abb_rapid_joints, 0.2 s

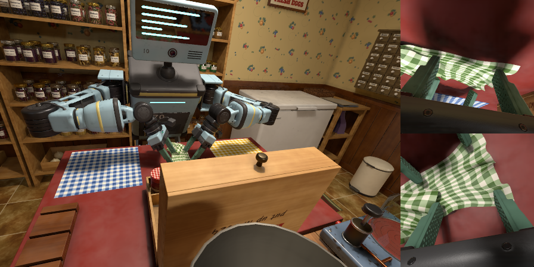R joints 120 39 -83 131 -102 66 24, 415 -29 23, 18 50 -85, 94 -35 0, 70. L joints 117 44 -81 127 -88 64 -3, 417 52 23, 4 -54 -84, 100 8 0, 73. Torso joints 311. Base. Camera 1062 -180 468, -83 34 -45, 33 94 11
T_ROB_R: MoveAbsJ [119.7,39.2,-83.1,131.2,-101.9,65.6,24.4], vmax, fine, tool0;
T_ROB_R: g_MoveTo 69.9;
T_ROB_L: MoveAbsJ [117.4,44.0,-80.6,126.9,-88.4,64.2,-3.3], vmax, fine, tool0;
T_ROB_L: g_MoveTo 73.2;
Set_torso [310.6];
Set_base [0.0,0.0,0.0];

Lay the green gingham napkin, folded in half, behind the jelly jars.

T_ROB_R: MoveAbsJ [119.5,39.2,-83.2,131.2,-102.2,65.5,24.4], vmax, fine, tool0;
T_ROB_L: MoveAbsJ [117.2,44.1,-80.7,126.9,-88.6,64.1,-3.3], vmax, fine, tool0;
